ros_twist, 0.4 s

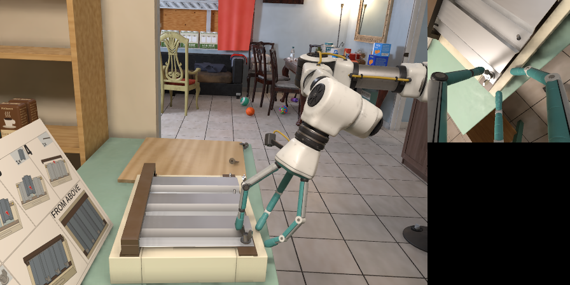R 547 217 84, 39 16 -91, -84 -34 -42, 58, tips 0 -39 200, 29 17 199, -29 17 199. Base. Camera 517 854 483, 18 -93 -32, -98 -21 4

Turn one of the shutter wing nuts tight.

twist: {linear: {x: -0.056, y: 0.006, z: 0.000}, angular: {x: 0.00, y: 0.00, z: 0.00}}
gripper: {position: 0.055}
thumb: {thumb_x: 0.000, thumb_y: 0.009, thumb_z: 0.000}
index: {index_x: 0.000, index_y: 0.000, index_z: 0.000}
middle: {middle_x: 0.000, middle_y: 0.000, middle_z: 0.000}
cmd_vel: {linear: {x: 0.000, y: 0.000}, angular: {z: 0.000}}
